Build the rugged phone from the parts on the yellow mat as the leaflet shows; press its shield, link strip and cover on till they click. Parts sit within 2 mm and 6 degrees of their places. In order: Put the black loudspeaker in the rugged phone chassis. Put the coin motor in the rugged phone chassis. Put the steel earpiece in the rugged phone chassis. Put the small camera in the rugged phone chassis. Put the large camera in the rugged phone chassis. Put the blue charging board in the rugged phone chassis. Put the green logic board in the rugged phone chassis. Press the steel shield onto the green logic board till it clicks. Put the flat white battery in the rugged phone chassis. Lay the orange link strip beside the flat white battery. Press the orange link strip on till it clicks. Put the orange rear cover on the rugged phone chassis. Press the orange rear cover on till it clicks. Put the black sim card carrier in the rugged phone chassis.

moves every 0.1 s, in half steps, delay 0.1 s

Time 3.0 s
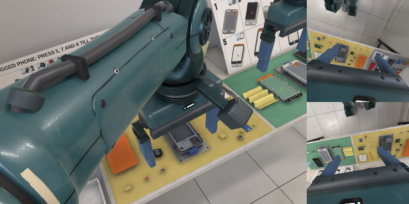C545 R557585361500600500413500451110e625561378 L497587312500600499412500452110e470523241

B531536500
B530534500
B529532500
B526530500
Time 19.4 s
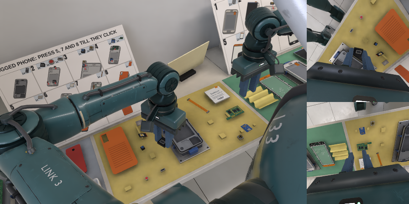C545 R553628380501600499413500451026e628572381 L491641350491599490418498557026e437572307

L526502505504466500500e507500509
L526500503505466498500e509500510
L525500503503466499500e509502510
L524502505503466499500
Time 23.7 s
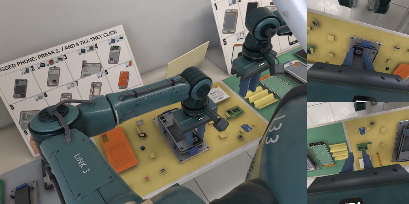C545 R553628380501600499413500451026e628572381 L511647356500600499409500458026e448579316

L499500497
hold
hold
L500502500
hold
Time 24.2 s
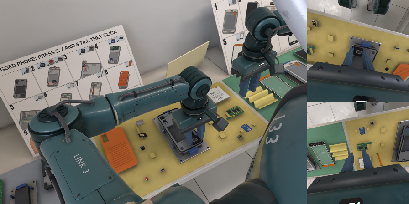C545 R553628380500600499413500451026e628572381 L511647356501600498409500458026e447579315

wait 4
L503500499
hold
hold
L501502498
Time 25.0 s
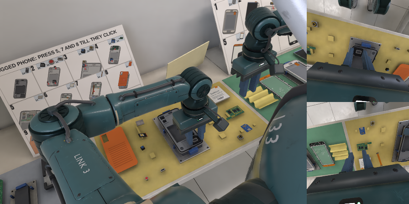C545 R553628380500600499413500451026e628572381 L511647356501600498409500458026e448579316

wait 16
L500502500
L499502502
hold
hold
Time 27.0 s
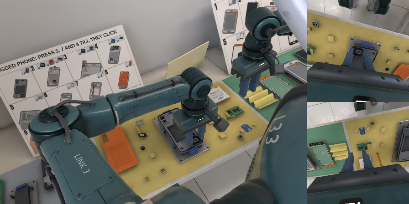C545 R553628380500600499413500451026e628572381 L511647356501600498409500458026e447579315

L499502502500498500500
hold
hold
hold
hold
hold
hold
hold
L501502503
hold
hold
hold
L500500500
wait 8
L500498500
hold
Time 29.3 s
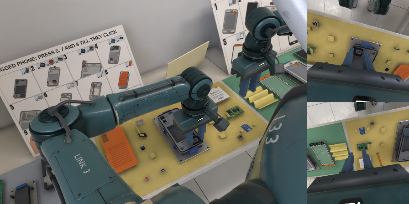C545 R553628380500600499413500451026e628572381 L511647356501600498410500457026e448579315

L498498499500502500500
L497500501
hold
hold
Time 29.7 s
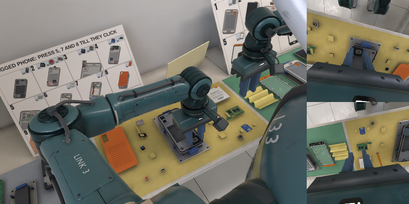C545 R553628380500600499413500451026e628572381 L511647356501600498409500458026e447579315

hold
hold
L498500499
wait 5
L502500501
hold
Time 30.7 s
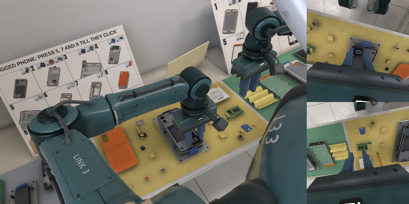C545 R553628380501600499413500451026e628572381 L511647356501600498409500458026e447579315

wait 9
L500500500500500500514
L500500500500500500505
hold
hold
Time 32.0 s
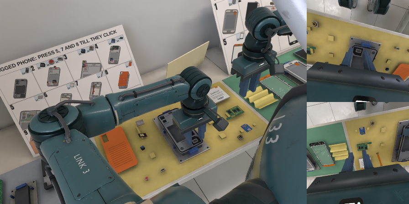C545 R553628380500600499413500451026e628572381 L511647356501600498409500458031e447579315

hold
hold
L500494500
L499488497
L492484493
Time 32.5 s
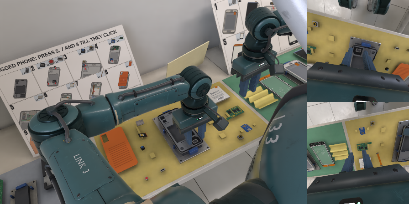C545 R553628380500600499413500451026e628572381 L511646356501600498409500458031e447579315

L481484489500502500497
L465486479500506500500
L452488469500512500500
L442494461500514500500e452486452
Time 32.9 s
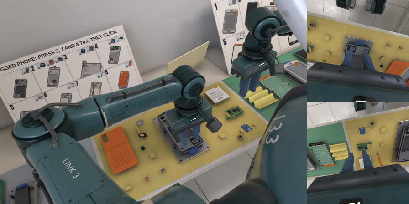C545 R553628380500600499413500451026e628572381 L504642351501600498407500462028e440577310

L436498455500514500497e447482442
L431498451500514500500
L429500450499514502497
L427504450499514502500
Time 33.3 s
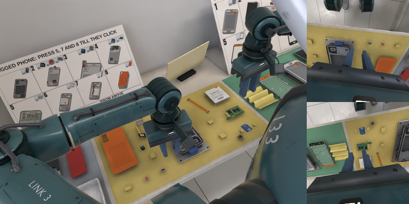C545 R553628380500600499413500451026e628572381 L489642341500600499404500473022e429574295

L429506450500514500497
L441508457500514500500
L457510467499512502500
L471516481
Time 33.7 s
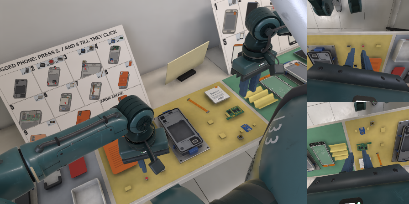C545 R553628380500600499413500451026e628572381 L477644331500600499402500483019e422573280

L484522490
L493522495
L499520497500500500500
L501516498
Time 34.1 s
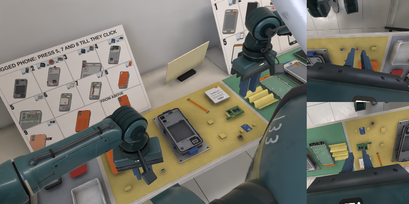C545 R553628380500600499413500451026e628572381 L474648330500600499401499483019e421575277

L500512500
L500506500
hold
hold
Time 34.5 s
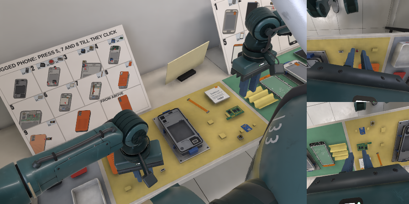C545 R553628380500600499413500451026e628572381 L474650330500600499401500483019e422576277

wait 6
L502502501
L503504503
L503504503
L504504501
L502504501
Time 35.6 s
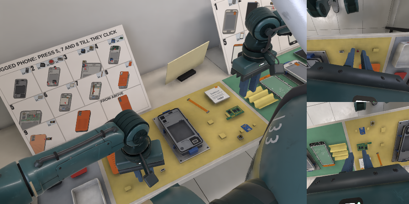C545 R553628380500600499413500451026e628572381 L475650330500600499401500483019e422577278

L500504500
L502504501e500496504
L502506501
L501504503
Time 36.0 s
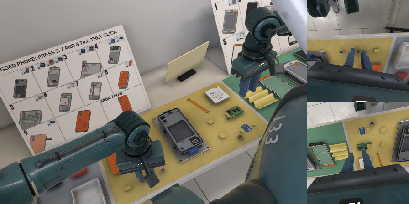C545 R553628380501600499413500451026e628572381 L475651330500600499401500483019e422576279

L501502503
hold
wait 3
L498500499
hold
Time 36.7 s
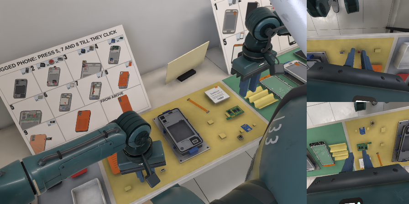C545 R553628380500600499413500451026e628572381 L476652330500600499401500483019e422577279

L498500499
L499498497
L499500497
L498500499
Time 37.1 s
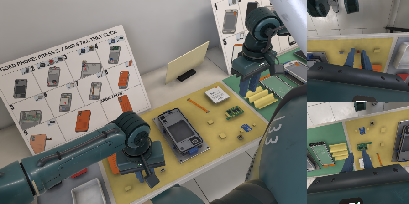C545 R553628380500600499413500451026e628572381 L475652330500600499401500483019e422577279

hold
hold
L500500500500500500497
hold
L500500500500500500497
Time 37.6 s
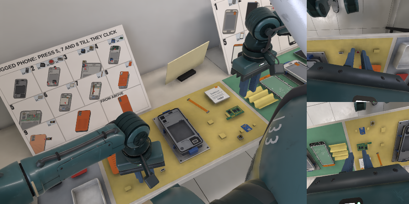C545 R553628380501600499413500451026e628572381 L475652330500600499401500483017e422576279

hold
L500500500500500500497
hold
L500500500500500500497
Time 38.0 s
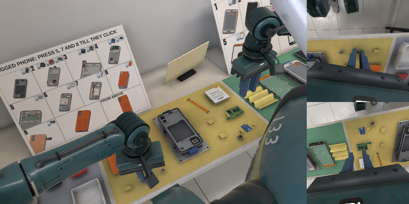C545 R553628380500600499413500451026e628572381 L475652330500600499401500483011e422576279

hold
hold
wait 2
L500500500500500500496
hold
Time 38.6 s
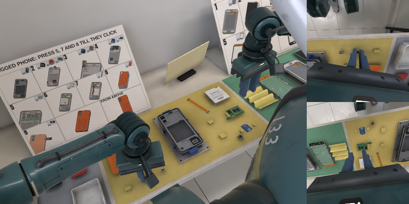C545 R553628380500600499413500451026e628572381 L475652330500600499401500483009e422576279

hold
L500494500500500500509
L500488500
L502478501
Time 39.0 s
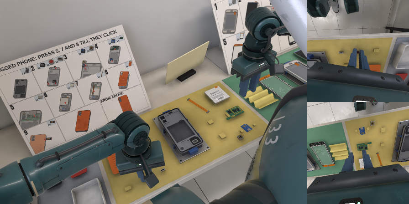C545 R553628380501600499413500451026e628572381 L475651330500600499401500483008e422576279

L507468505
L519464513
L534464523
L551474536
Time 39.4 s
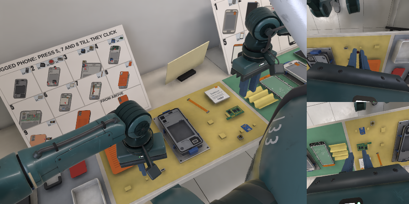C545 R553628380501600499413500451026e628572381 L479643333500600499401500483009e423573283

L564486545e534494576
L571496550
L571500552
L562504546
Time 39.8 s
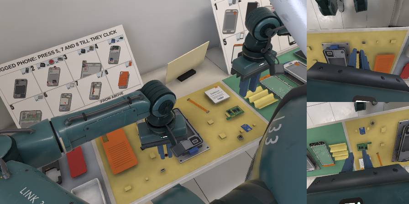C545 R553628380501600499413500451026e628572381 L494642343499600498401499483009e432574300

L547506539
L531512526
L517514513
L507514505
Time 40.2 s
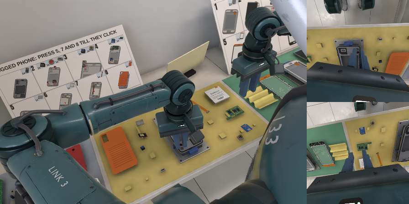C545 R553628380501600499413500451026e628572381 L501643349500600498401499483009e438575307

L499512502
L498508499
L498504499
L501502498
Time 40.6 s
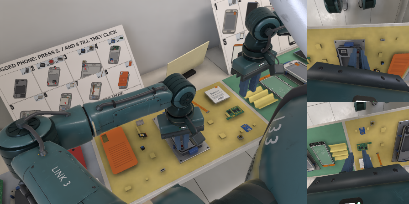C545 R553628380500600499413500451026e628572381 L501645350500600499401500483009e439577308

hold
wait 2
L500502500
hold
hold
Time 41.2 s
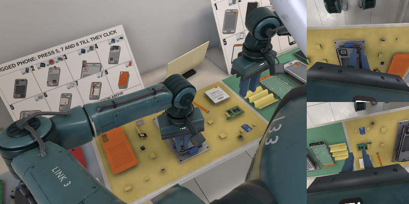C545 R553628380500600499413500451026e628572381 L501646349500600499401500483009e439577308

L498500499
L497502501
hold
L500502500
L501502498
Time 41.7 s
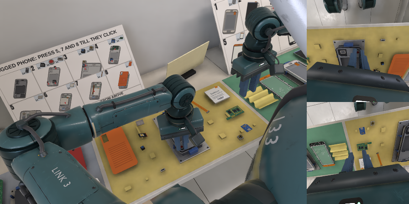C545 R553628380501600499413500451026e628572381 L501646350500600499401500483009e439577307

L499502497
L499502497
hold
hold
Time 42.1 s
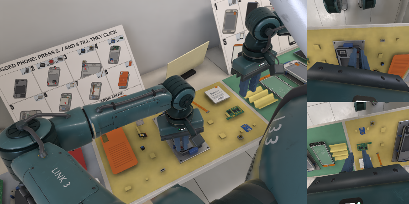C545 R553628380501600499413500451026e628572381 L501647349500600499401500483009e438578307

hold
L499500502
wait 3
L502500501
hold
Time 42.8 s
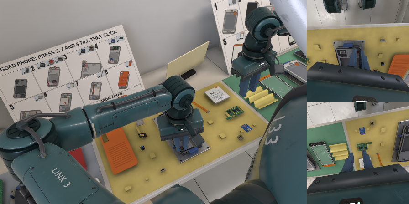C545 R553628380500600499413500451026e628572381 L501647349500600499401500483009e438578307

hold
hold
L500500500500500500515
L500500500500500500506
hold
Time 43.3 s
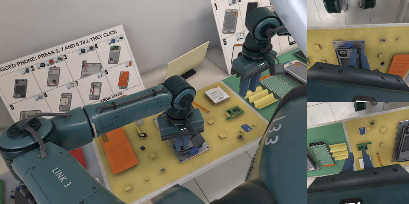C545 R553628380500600499413500451026e628572381 L501647349500600499401500483015e439578307

hold
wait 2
L499494502
L498488499500498500503
L486486486500492500500
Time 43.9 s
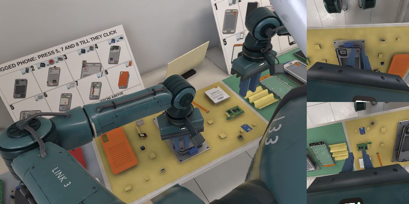C545 R553628380500600499413500451026e628572381 L501645349500600499402500483015e438577307

L471486470500486500506e471488468
L453490453500478500500e457486448
L444498443500472500500e450490433
L450506450500474500500
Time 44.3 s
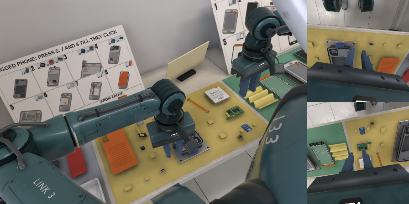C545 R553628380500600499413500451026e628572381 L491644340500600499405500467021e430575297

L463514463498480499500
L478522479498488499500
L490526492500496500503
L499522497
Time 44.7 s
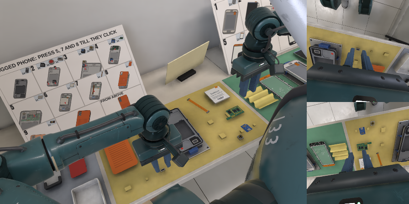C545 R553628380500600499413500451026e628572381 L486647335501600499409500458021e426576290

L501516498
L500512500
L500510500
L500508500
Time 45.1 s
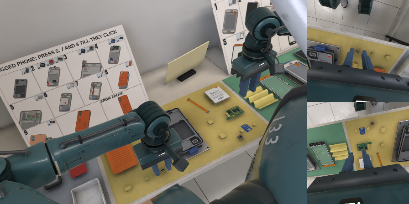C545 R553628380500600499413500451026e628572381 L486650335501600499409500458024e427578290

hold
L499502502
hold
hold
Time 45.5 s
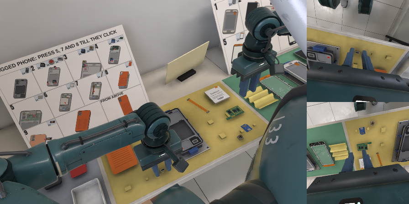C545 R553628380500600499413500451026e628572381 L486651335501600499409500458024e427579290

hold
L503500499
L503502499
hold
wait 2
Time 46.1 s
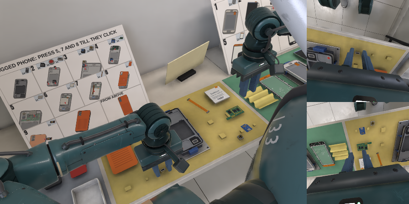C545 R553628380501600499413500451026e628572381 L486652335501600499409500458024e427579290

L500500500500500500497
L500500500500500500496
hold
L500500500500500500497
hold
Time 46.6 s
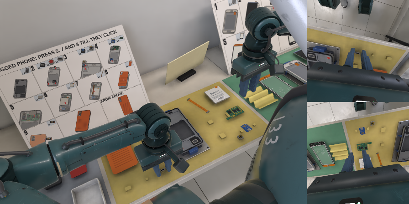C545 R553628380500600499413500451026e628572381 L486652335501600499409500458017e427579290

L500500500500500500497
hold
L500500500500500500497
hold
hold
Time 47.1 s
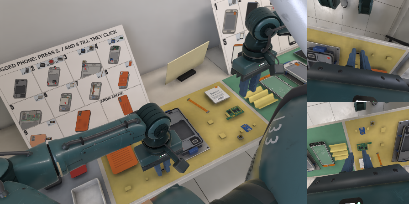C545 R553628380501600499413500451026e628572381 L486652335501600499409500458013e427579290

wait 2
L500494500500500500496
L499488502500500500509
L500480504
L502472507
L503466516
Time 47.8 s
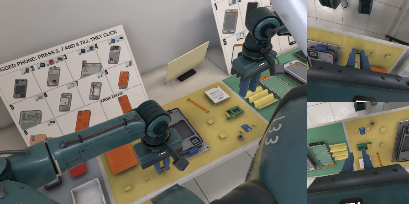C545 R553628380501600499413500451026e628572381 L486648335501600499409500458013e427577290

L505464527
L507472550
L510480570e527482548
L513488580e537490556
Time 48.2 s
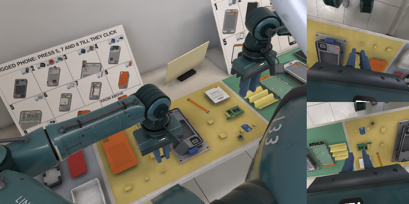C545 R553628380501600499413500451026e628572381 L487642342501600499409500458013e428575294

L514496584e541502556
L513500586e541502551
L511500585
L514500584
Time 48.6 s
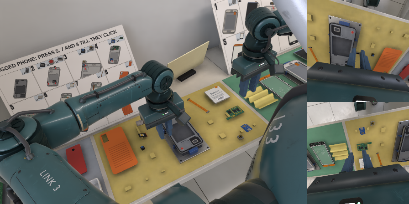C545 R553628380501600499413500451026e628572381 L490641362501600498409500458013e439574309

L516500583
L515504576
L513510564
L509516546
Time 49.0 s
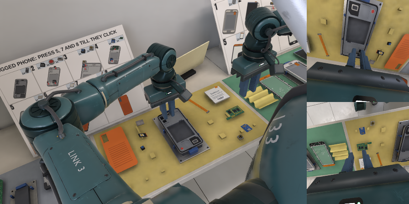C545 R553628380501600499413500451026e628572381 L493641377501600498409500458013e448575317

L505518527
L502518511
L501516503
L500512500
